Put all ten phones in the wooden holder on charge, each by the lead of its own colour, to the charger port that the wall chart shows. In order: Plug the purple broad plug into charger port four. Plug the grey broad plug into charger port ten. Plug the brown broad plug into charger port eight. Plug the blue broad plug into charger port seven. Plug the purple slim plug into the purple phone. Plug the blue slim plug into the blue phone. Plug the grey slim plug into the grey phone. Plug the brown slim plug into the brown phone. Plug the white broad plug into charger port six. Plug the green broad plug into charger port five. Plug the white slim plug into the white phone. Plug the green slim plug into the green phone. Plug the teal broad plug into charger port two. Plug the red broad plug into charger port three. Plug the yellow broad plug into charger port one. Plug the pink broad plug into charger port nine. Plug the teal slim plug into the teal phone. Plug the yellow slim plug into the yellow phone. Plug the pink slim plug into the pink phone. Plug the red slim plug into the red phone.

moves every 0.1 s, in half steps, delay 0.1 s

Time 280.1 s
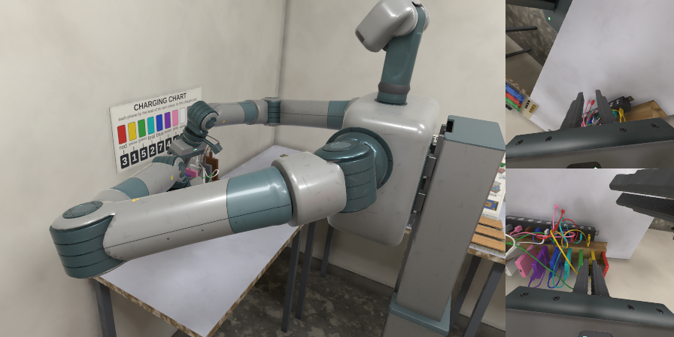C524 R440628503460591513452491413007e526576560 L470647474522589541415538464030e446579363

R390502532 L504518412437422508513
R417514537 L506518413441424513500
R446518531505500503500 L507520422450434514500
R472512520 L509530435462450512500
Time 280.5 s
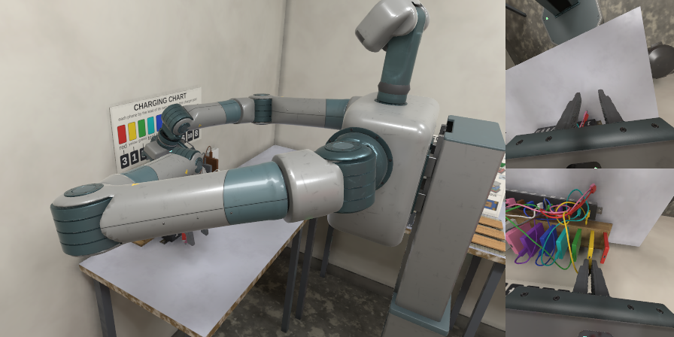C524 R422628506458587524450500414007e516571546 L471651460507599514438515423043e444574369

L507536453475466511500e496508526
R498502503 L506538471
L504530486493492503500
hold
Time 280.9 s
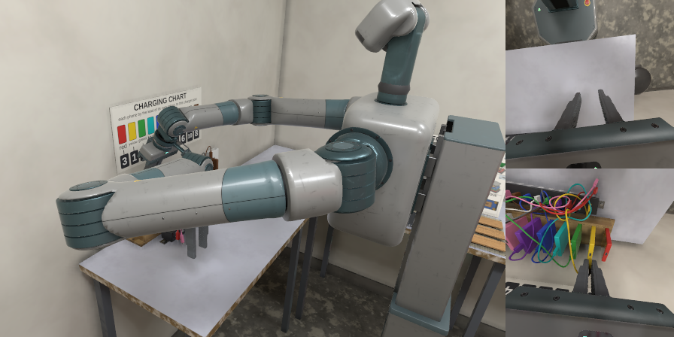C524 R419629508457587525450500413007e515572545 L471656453500600501454501411043e443575373

L503508499
hold
hold
hold
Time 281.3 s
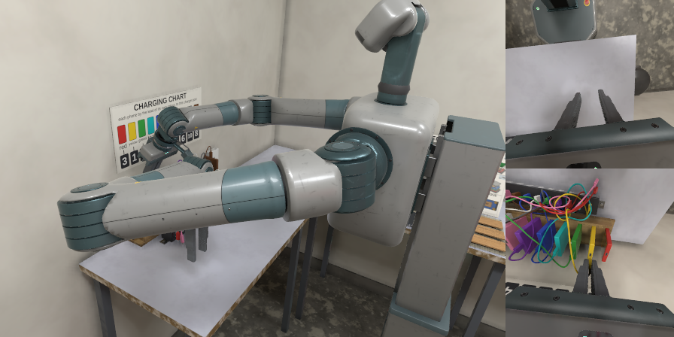C524 R419629508457587525450500413007e515572545 L471658452500600501454501411043e443576373

hold
hold
L503498502
R505498503 L504498505
hold
